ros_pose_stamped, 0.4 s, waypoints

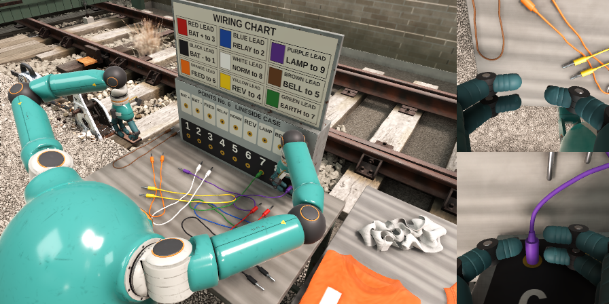R 623 -222 904, 10 0 -100, -1 100 0, 20, tips 0 -19 130, 12 18 131, -12 18 130. L 379 318 1031, -1 0 -100, 0 -100 0, 21, tips 0 20 129, 12 -19 131, -12 -19 131. Base. Camera -142 -547 1705, 62 48 -62, 62 -79 1
right_pose: {position: {x: 0.6231, y: -0.2223, z: 0.9038}, orientation: {x: -0.007, y: 0.999, z: -0.001, w: 0.049}}
right_gripper: {position: 0.0196}
right_thumb: {thumb_x: 0.0000, thumb_y: -0.0190, thumb_z: 0.1300}
right_index: {index_x: 0.0115, index_y: 0.0176, index_z: 0.1305}
right_middle: {middle_x: -0.0115, middle_y: 0.0179, middle_z: 0.1302}
left_pose: {position: {x: 0.3792, y: 0.3185, z: 1.0314}, orientation: {x: -1.000, y: 0.000, z: 0.003, w: 0.000}}
left_gripper: {position: 0.0212}
left_thumb: {thumb_x: 0.0000, thumb_y: 0.0197, thumb_z: 0.1294}
left_index: {index_x: 0.0115, index_y: -0.0185, index_z: 0.1309}
left_middle: {middle_x: -0.0115, middle_y: -0.0185, middle_z: 0.1309}
base: {forward: 0.0000, left: 0.0000, turn_left: 0.000}

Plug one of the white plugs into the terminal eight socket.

right_pose: {position: {x: 0.6220, y: -0.2223, z: 0.9073}, orientation: {x: -0.007, y: 0.999, z: -0.001, w: 0.049}}
right_gripper: {position: 0.0214}
right_thumb: {thumb_x: 0.0000, thumb_y: -0.0200, thumb_z: 0.1290}
right_index: {index_x: 0.0115, index_y: 0.0186, index_z: 0.1305}
right_middle: {middle_x: -0.0115, middle_y: 0.0196, middle_z: 0.1302}
left_pose: {position: {x: 0.3795, y: 0.3182, z: 1.0314}, orientation: {x: -1.000, y: 0.000, z: 0.003, w: 0.000}}
left_gripper: {position: 0.0215}
left_thumb: {thumb_x: 0.0000, thumb_y: 0.0199, thumb_z: 0.1295}
left_index: {index_x: 0.0115, index_y: -0.0188, index_z: 0.1311}
left_middle: {middle_x: -0.0115, middle_y: -0.0188, middle_z: 0.1311}
base: {forward: 0.0003, left: 0.0000, turn_left: 0.000}
